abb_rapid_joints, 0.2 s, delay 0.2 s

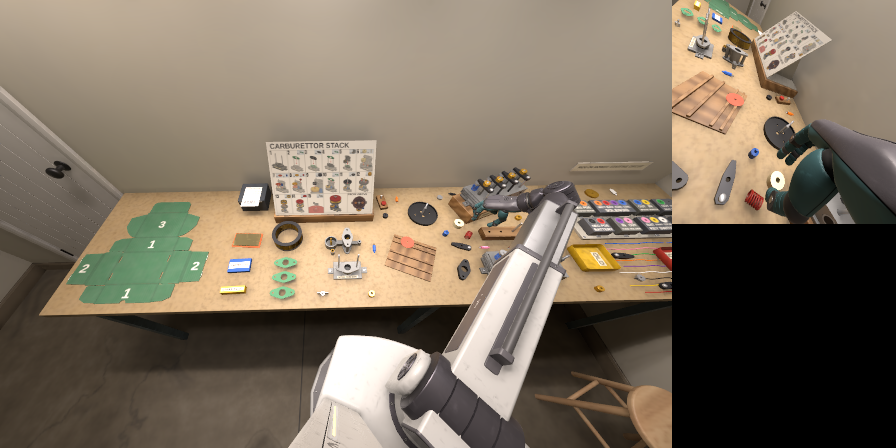R joints 24 89 186 37 -92 -94, 680 -157 995, -1 1 -100, 34 94 1, 40, tips 15 20 122, 23 75 123, 6 75 123, -9 32 79, -18 32 70. Torso joints 709. Base. Camera 22 195 1678, 54 20 -82, 34 -94 0
MoveAbsJ [23.9,88.7,185.7,37.3,-91.9,-93.5], vmax, fine, tool0;
g_MoveTo 39.8;
Set_thumb [14.8,20.2,121.8];
Set_index [23.5,74.9,123.2];
Set_middle [6.2,75.1,122.7];
Set_ring [-8.7,31.6,78.5];
Set_little [-18.3,32.5,70.4];
Set_torso [708.9];
Set_base [0.0,0.0,0.0];

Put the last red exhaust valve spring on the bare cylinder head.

MoveAbsJ [24.1,87.1,153.1,38.3,-83.4,-99.8], vmax, fine, tool0;
Set_thumb [14.9,20.3,121.5];
Set_index [23.4,75.0,123.2];
Set_middle [6.2,75.2,122.7];
Set_ring [-8.7,31.4,78.1];
Set_little [-18.1,32.9,70.6];
Set_base [0.0,0.1,0.0];
